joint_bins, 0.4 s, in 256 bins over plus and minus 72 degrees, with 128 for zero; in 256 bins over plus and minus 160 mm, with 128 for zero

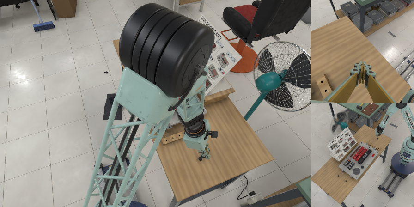R joints 61 26 136 -67 24 137, 187 -544 76, -27 -29 -92, -71 70 -1, 0. Torso joints 30. Base. Camera -38 -177 1036, 53 -21 -82, -36 -93 0

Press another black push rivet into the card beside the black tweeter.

128 130 129 123 127 133 1 128 128 128 128
